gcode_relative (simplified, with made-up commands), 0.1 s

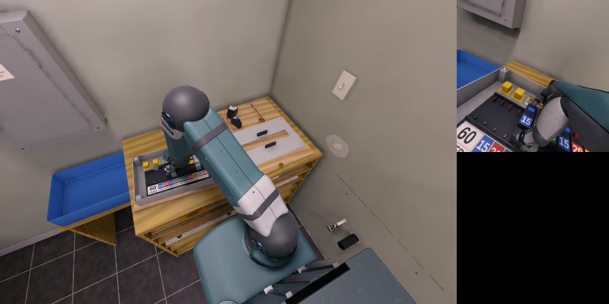R 568 225 90, 2 35 -93, 100 -8 -1, 37, tips 15 12 124, 15 83 125, 6 44 74. Base. Head -24 54. Camera 7 143 870, 54 -24 -81, -41 -91 0

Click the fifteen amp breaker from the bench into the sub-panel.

G91 G1 X6.9 Y-3.7 Z7.0 A0.7 B-0.3 C-1.3 S32.2
